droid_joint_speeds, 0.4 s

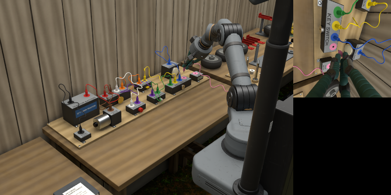R joints 53 -14 50 66 20 40 -32, 690 -450 130, 58 -11 -81, 53 81 27, 8. Torso joints 722. Base. Camera -398 932 937, 61 -61 -50, -70 -71 1

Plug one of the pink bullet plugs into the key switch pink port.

[0.02, -0.02, 0.06, 0.02, 0.08, -0.08, -0.05, 1.00, 0.000, 0.000, 0.000, 0.000]
